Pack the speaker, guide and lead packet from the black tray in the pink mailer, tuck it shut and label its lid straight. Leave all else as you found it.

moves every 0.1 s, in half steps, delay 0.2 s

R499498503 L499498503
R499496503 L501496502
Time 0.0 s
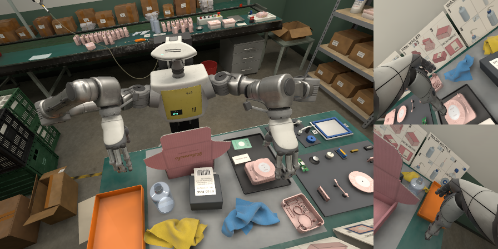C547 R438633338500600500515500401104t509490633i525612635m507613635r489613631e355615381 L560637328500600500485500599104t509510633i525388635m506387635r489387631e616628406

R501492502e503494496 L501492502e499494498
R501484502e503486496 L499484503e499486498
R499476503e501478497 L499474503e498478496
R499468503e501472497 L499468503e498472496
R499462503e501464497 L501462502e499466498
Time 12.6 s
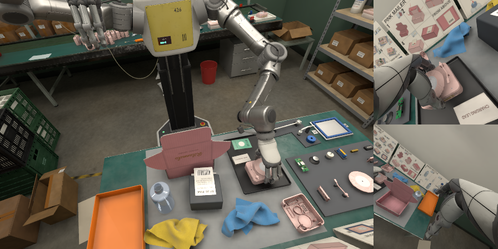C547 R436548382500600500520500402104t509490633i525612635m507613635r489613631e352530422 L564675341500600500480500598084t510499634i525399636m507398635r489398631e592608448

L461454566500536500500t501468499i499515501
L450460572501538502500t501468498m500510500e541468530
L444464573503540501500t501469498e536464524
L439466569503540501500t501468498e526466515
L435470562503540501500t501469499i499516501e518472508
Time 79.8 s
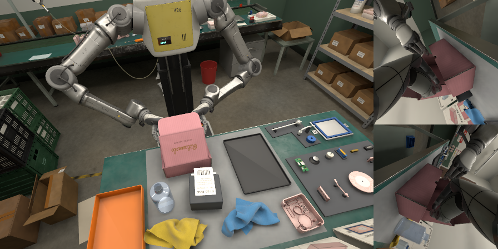C547 R460660372518524404598499518000t516538634i518557635m507548568r489547560e353601420 L503660381519523405598500519000t517460633i518441634m507451568r489453560e583646490

R431458512515524485500t498489500i498515501m500497506r500499506e451466535 L530484531525504516500i499495501m500501508r500503507
R442456497517526482500t498489500i499514500m500500507r500499506e464466526 L537486514527506517500m500500505r500502507
R459456483517528482500t498489500i500512500r500498505e478472514 L540486490528506519500i499498500m500500503
R474458477517528482500t498489500i500511500m499501504e489482506 L540486474528506519500m500500502r500500503
R484458474517526482500t498489500i500511500m499500503r500499502e497486499 L539484459528506519500m500500502
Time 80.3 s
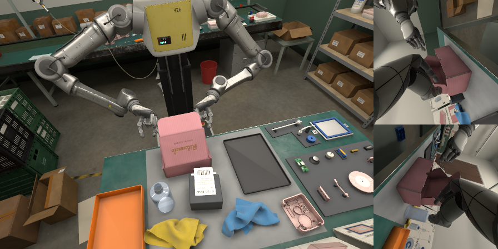C547 R444650374502537407599484496025t514521634i516578635m507547577r489544569e342592428 L511658387509545411598511516007t516466634i517433636m507453576r489457570e598633488

R492458472517526482500t498489500i500511500e504488491 L535482447528506519500m499500502
R500460470517528482500t499492500i500508500e513492482 L531480436529506521500m499500502
R506460469517528482500t500496500 L525484428529506521500m500500502
R513460468516526483500t500500499i500502500 L518484420530506518500m500500502
R517464468517526484500t500501500 L511486419530506518500
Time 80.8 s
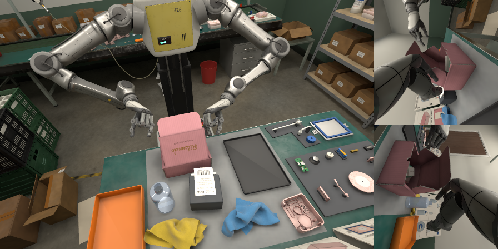C547 R441640366488553416590470469047t511507634i516593635m506547580r489543571e343588426 L518655372494567426596525515008t516466634i516432636m507453579r489457571e607612472

R523466467518528483500 L501486418528506519500
R527466470517528482500 L492488421528506519500
R530468471517526482500 L480490424528506519500
R531468470517526482500e549496456 L468492431528506519500
R533470473518526483500 L455494440529504516500
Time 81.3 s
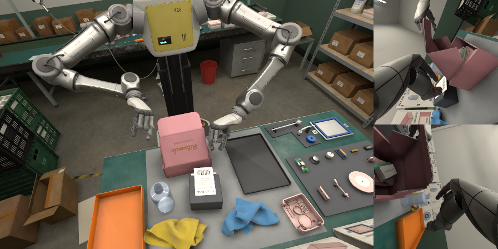C547 R447633358479569431574465443046t512508634i516594635m506547580r489543571e352589417 L517653351477582447591537518008t516466634i516432636m507453580r489457571e599587445

R537472476518526483500 L441496450529504516500
R540474477517526482500 L426502463527506517500
R541476478517526482500 L414506475526506518500
R542478480517526484500 L411508491525504516500
R542482485517524484500 L415508502521504514500
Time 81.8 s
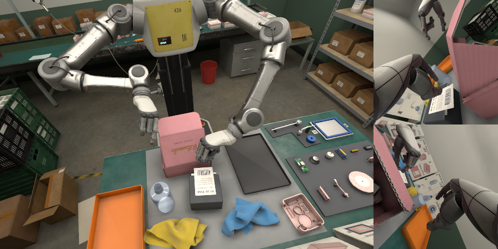C547 R456627351478583450551466421046t512508634i516594635m506547580r489543571e366589407 L499654339460587471585547524008t516466634i516432636m507453580r489457571e575578425

R534486491511518487500 L436508507515502510500
R523490497507512492500 L460504506510500506500
L482500505504500503500
R505496502500502500500 L494498506
hold
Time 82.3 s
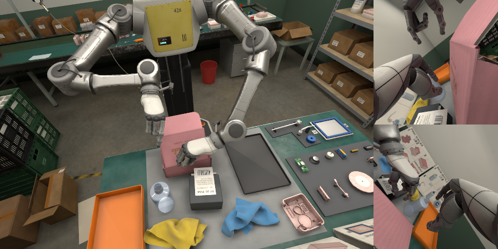C547 R463625348480590462536470412046t512508634i516594635m506547580r489543571e376590402 L484656339453587484582550528008t516466634i516432636m507453580r489457571e563581420

hold
R499498503
hold
R498498501
R498498501
hold
